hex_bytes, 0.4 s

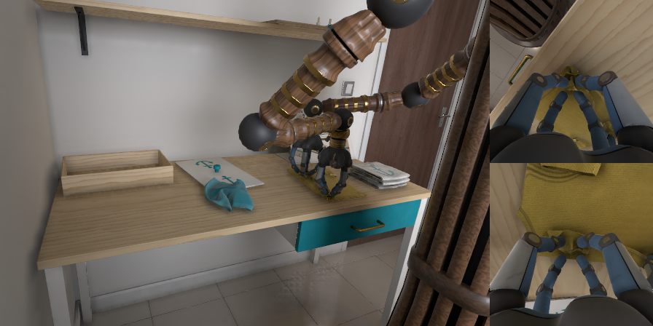R 303 460 1311, 0 100 0, -34 0 -94, 40, tips 0 -30 179, 29 0 179, 0 29 179, -29 0 179. L 366 466 1113, 0 100 0, -91 0 -42, 30, tips 0 24 178, 21 0 177, 0 -25 178, -21 0 177. Base. Camera 498, 2 32 95, 100 -7 0

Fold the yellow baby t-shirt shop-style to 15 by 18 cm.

8107F27FD800800800CC08008008008008008008008008008008008007FF7EA80D800800800D7980080080080A80080D8008008007EB80080F800800800
